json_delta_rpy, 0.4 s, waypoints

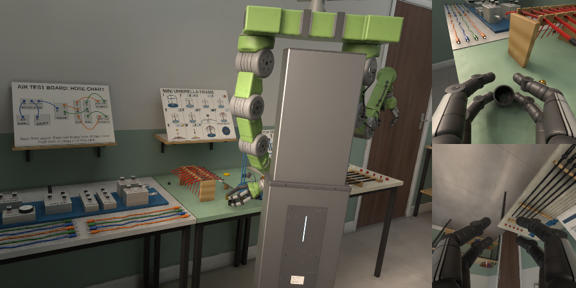R 429 -519 438, 35 -31 -88, 53 84 -9, 39, tips 18 -28 147, 18 27 146, -18 27 146, -18 -27 146. L 283 223 33, -1 88 -47, 100 1 0, 27, tips 18 21 147, 18 -22 147, -18 -23 147, -18 24 147. Base. Camera -1236 337 639, 98 -1 -22, 0 -100 7

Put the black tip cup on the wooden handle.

{"right": {"position": {"x": -0.1, "y": 0.1, "z": 0.1}, "thumb": {"thumb_x": 0.0, "thumb_y": -0.2, "thumb_z": 0.0}, "index": {"index_x": 0.0, "index_y": 0.7, "index_z": 0.5}, "middle": {"middle_x": 0.0, "middle_y": 0.7, "middle_z": 0.5}, "ring": {"ring_x": 0.0, "ring_y": -0.7, "ring_z": 0.5}}, "left": {"position": {"x": 27.6, "y": -14.5, "z": 35.3}, "rotation": {"roll": 3.4, "pitch": 3.1, "yaw": -6.2}, "grip": 0.22, "thumb": {"thumb_x": 0.0, "thumb_y": 0.2, "thumb_z": 0.0}, "index": {"index_x": 0.0, "index_y": 0.0, "index_z": 0.4}, "middle": {"middle_x": 0.0, "middle_y": 8.0, "middle_z": -2.0}, "ring": {"ring_x": 0.0, "ring_y": -8.1, "ring_z": -2.1}}, "base": {"forward": 0.1, "left": 0.1, "turn_left": 0.0}}
